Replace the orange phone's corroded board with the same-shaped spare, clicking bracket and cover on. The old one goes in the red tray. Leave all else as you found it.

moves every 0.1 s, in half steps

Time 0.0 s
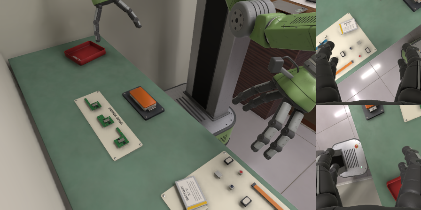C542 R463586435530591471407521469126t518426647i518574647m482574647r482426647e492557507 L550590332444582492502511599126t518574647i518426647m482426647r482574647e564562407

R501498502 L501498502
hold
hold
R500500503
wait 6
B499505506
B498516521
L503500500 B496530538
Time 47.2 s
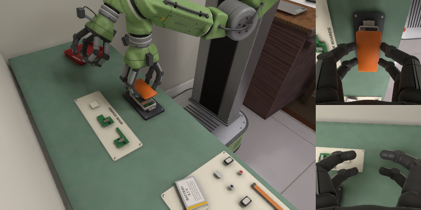C542 R439595401447572454434500575040t519472631i518528630m482528630r482472631e511569493 L486609385500600500581500559040t518528647i518472646m482472646r482528646e555566413

R491494504496500506500 L502526504i501519494m501520494r501480494
R497498504 L502514499i501519494m501520494r501480494
L502508499500500500500i501519494m501520494r501480494
Li501519494m501520494r501480494
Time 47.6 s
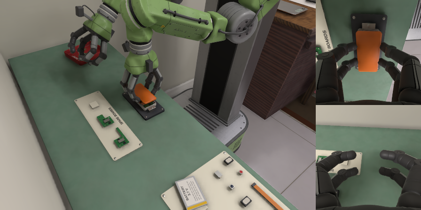C542 R437594402446569453434500575040t519472631i518528630m482528630r482472631e511570494 L486613385500600500581500559040t518528647i518472646m482472646r482528646e556568414

Li501519494m501520494r501480494
Li501519495m501520494r501480494
Li501519495m501520494r501480494
Li501519494m501520494r501480494
Li501520494m501520494r501480494
R502498499 Li501520494m501520494r501480494
L502500499i501520494m501520494r501480494
Li501520494m501520494r501480494
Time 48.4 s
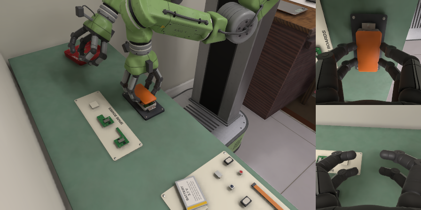C542 R437594401446569453434500576040t519472631i518528630m482528630r482472631e511570494 L486613385500600500581500559040t518528647i518472646m482472646r482528646e556568414

Li501520494m501520494r501480494
Li501520494m501520494r501480494
Li501520494m501520494r501480494
L501502502502502499500i501520494m501520494r501480494
L500510500504502498500i501520494m501520494r501480494
L502514499i501520494m501520494r501480494
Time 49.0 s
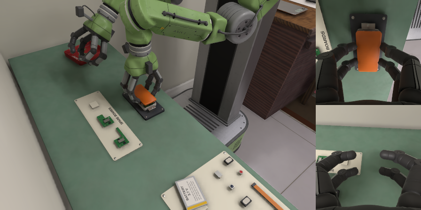C542 R437594401446569453434500576040t519472631i518528630m482528630r482472631e511570494 L486615385500600501581499558040t518528647i518472646m482472646r482528646e555568413

L502512499i501520494m501520494r501480494
L500508500i501520494m501520494r501480494
L501504502i501520494m501520494r501480494
Li501520494m501520494r501480494
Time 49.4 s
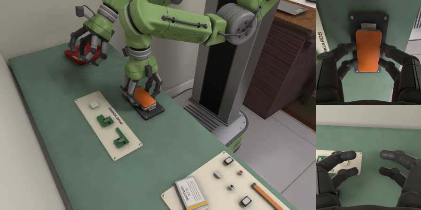C542 R437594401446569453434500576040t519472631i518528630m482528630r482472631e511570494 L486617385500600502581499558040t519528647i518472646m482472646r482528646e555569413

Li501520494m501520494r501480494
Li501520494m501520494r501480494
Li501520494m501520494r501480494
Li501520494m501520494r501480494
Lt500493499i501510498m501510498r501490498
L502496499t500501500i500501500m500501500r500499500
L502494499i500499500m500499500r500501500
Lt500501500i500499500m500499500r500501500
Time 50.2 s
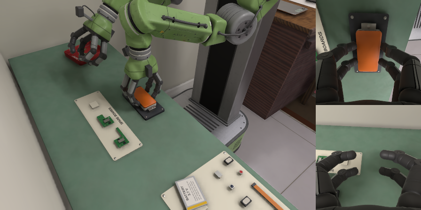C542 R437594401446569453434500576040t519472631i518528630m482528630r482472631e511570494 L486616384500600502582499558043t519530647i518470646m482470646r482530647e555569413

L501498502t500502500i500498500m500498500r500502500
Lt500503500i500498500m500498500r500502500
L501490502t500505500i500495500m500495500r500505500
L500474500i500496500m500496500r500504500
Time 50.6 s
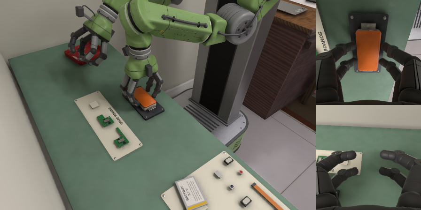C542 R437594401446569453434500575040t519472631i518528630m482528630r482472631e511570494 L486615385500600502581499558049t519533647i518468646m482468646r482532646e555569413

L509468505
L523474516i500499500
L533488524498500501500
R503498501 L534502526
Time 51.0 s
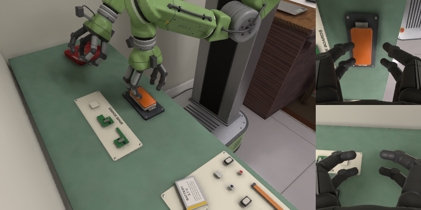C542 R437594401446569453434500575040t519472631i518528630m482528630r482472631e511570494 L490610387500600501581500558054t519535647i518465646m482465646r482535646e559568415

L526514519498500501500
L513522509
L505526502
L502522499
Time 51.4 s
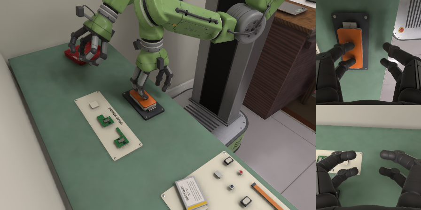C542 R437594401446569453434500575040t519472631i518528630m482528630r482472631e511569494 L494614390499600500581501558053t519535647i518466646m482466646r482535646e564570417

L504520500
L507522501i500498501
L506520499i500498502m500498502
L506520499i500497502m500497502
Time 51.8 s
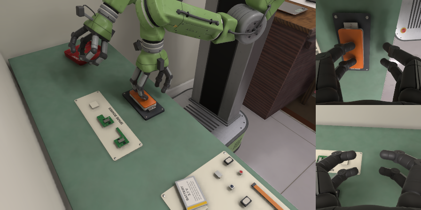C542 R437594402446569453434500576040t519472631i518528630m482528630r482472631e511569494 L493615390497600499581503558052t519535647i518467645m482467645r482535646e564571417

hold
L507520501504498494500i500496502m500495503
Li500495502
Lm500495503
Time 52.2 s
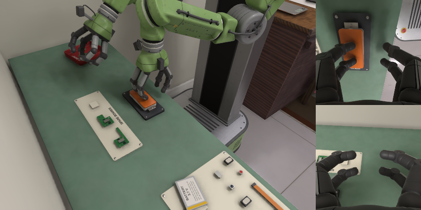C542 R437594402446569453434500576040t519472631i518528630m482528630r482472631e511570494 L493615390497600498581503558052t519535647i518467646m482467646r482535646e564571418

L505512502i500494502m500494503
L503494501
L503468496505498497500
L504440489511496504500i500499500
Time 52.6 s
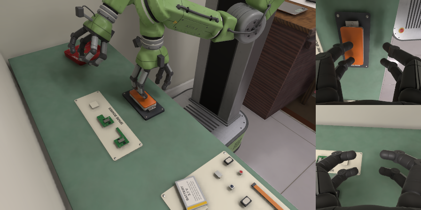C542 R437594401446569453434500575040t519472631i518528630m482528630r482472631e511570494 L494610389498600501581501559057t519535647i518462648m482462649r482535646e564570417

L508434483517494512500i500502499m500502499
L512450474522490519500i500503499m500503498
L514464469525488521500
L515472466528488522500
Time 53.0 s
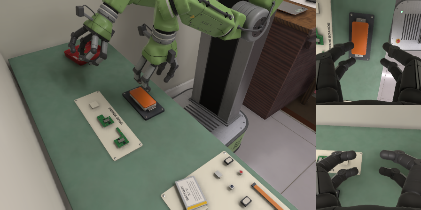C542 R437594401446569453434500575040t519472631i518528630m482528630r482472631e511570494 L496599384483597517576502565055t519535647i518464647m482465647r482535646e565567414

L513476467525490521500
L512478473522490519500
L509482481518492514500
L507488486511494510500
